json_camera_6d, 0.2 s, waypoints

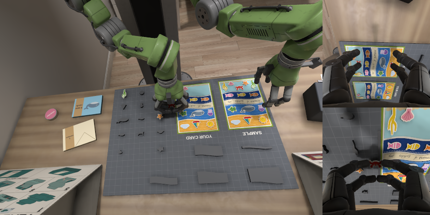R 41 5 651, 14 57 81, 99 -9 -11, 23, tips 19 -21 131, 18 18 132, -18 8 127, -18 -8 126. L 353 -53 580, 15 46 88, 3 88 -47, 76, tips 18 46 147, 18 -46 147, -18 -46 147, -18 46 147. Base. Camera 1415, -15 -46 -88
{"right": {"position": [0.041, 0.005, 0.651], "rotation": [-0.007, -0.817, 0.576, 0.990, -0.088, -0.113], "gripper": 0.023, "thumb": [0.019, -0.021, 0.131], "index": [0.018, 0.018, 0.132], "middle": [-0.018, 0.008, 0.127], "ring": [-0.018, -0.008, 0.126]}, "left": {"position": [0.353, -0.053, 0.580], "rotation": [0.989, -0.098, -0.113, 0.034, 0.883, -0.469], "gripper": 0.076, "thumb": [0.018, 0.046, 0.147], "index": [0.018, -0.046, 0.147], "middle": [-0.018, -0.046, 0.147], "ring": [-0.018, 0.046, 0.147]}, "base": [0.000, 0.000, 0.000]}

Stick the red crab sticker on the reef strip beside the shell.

{"right": {"position": [0.080, -0.025, 0.663], "rotation": [-0.008, -0.819, 0.573, 0.989, -0.091, -0.117], "gripper": 0.008, "thumb": [0.019, -0.014, 0.128], "index": [0.018, 0.008, 0.127], "middle": [-0.018, 0.008, 0.127], "ring": [-0.018, -0.008, 0.127]}, "left": {"position": [0.353, -0.053, 0.580], "rotation": [0.989, -0.099, -0.114, 0.034, 0.882, -0.469], "gripper": 0.076, "thumb": [0.018, 0.046, 0.147], "index": [0.018, -0.046, 0.147], "middle": [-0.018, -0.047, 0.147], "ring": [-0.018, 0.046, 0.147]}, "base": [0.000, 0.000, 0.000]}
